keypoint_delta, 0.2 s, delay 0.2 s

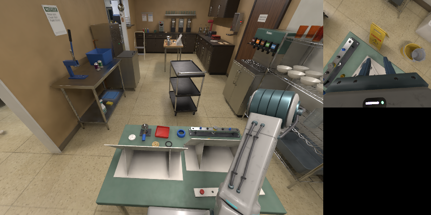R 623 579 491, 25 94 22, 63 1 -78, 37. Base. Camera 795, 0 61 80, 100 0 0

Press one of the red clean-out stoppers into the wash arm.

R506478409531499488504497472 B500500500
